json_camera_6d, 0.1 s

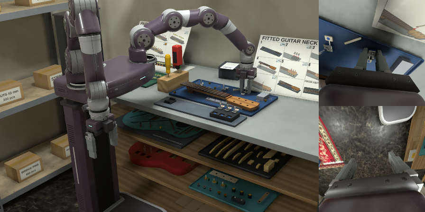R -198 150 1428, 5 92 39, 61 -33 72, 94. L 442 -79 2062, 5 92 39, 86 15 -48, 26. Base. Camera 767, -5 -92 -39
{"right": {"position": [-0.198, 0.150, 1.428], "rotation": [-0.793, -0.202, 0.575, 0.608, -0.334, 0.721], "gripper": 0.094}, "left": {"position": [0.442, -0.079, 2.062], "rotation": [0.501, -0.363, 0.786, 0.864, 0.155, -0.479], "gripper": 0.026}, "base": [0.000, 0.000, 0.000]}

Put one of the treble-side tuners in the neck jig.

{"right": {"position": [-0.198, 0.150, 1.428], "rotation": [-0.793, -0.201, 0.575, 0.608, -0.334, 0.720], "gripper": 0.094}, "left": {"position": [0.443, -0.079, 2.062], "rotation": [0.501, -0.363, 0.786, 0.864, 0.154, -0.479], "gripper": 0.013}, "base": [0.000, 0.000, 0.000]}
